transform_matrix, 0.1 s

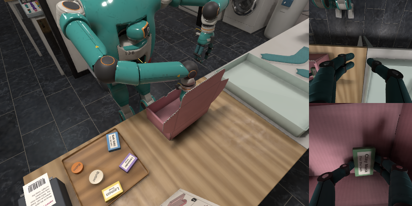R 519 37 823, 15 3 -99, -5 100 2, 43, tips 0 -22 144, 12 38 149, -12 38 148. L 351 276 934, 6 0 -100, 0 100 0, 29, tips 0 24 146, 12 -23 147, -12 -23 147. Base. Camera 850 -384 1480, -54 37 -75, 58 81 -2
right matrix: -0.987 -0.046 0.154 0.519 -0.041 0.999 0.031 0.037 -0.155 0.024 -0.988 0.823; gripper: 0.043; thumb: 0.000 -0.022 0.144; index: 0.012 0.038 0.149; middle: -0.012 0.038 0.148
left matrix: -0.998 -0.003 0.063 0.351 -0.003 1.000 0.000 0.276 -0.063 0.000 -0.998 0.934; gripper: 0.029; thumb: 0.000 0.024 0.146; index: 0.012 -0.023 0.147; middle: -0.012 -0.023 0.147
base: 0.000 0.000 0.000

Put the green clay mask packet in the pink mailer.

right matrix: -0.987 -0.044 0.154 0.519 -0.041 0.999 0.022 0.037 -0.155 0.016 -0.988 0.821; gripper: 0.045; thumb: 0.000 -0.024 0.144; index: 0.012 0.040 0.149; middle: -0.012 0.040 0.148
left matrix: -0.998 -0.003 0.064 0.352 -0.003 1.000 0.000 0.277 -0.064 0.000 -0.998 0.934; middle: -0.012 -0.022 0.147
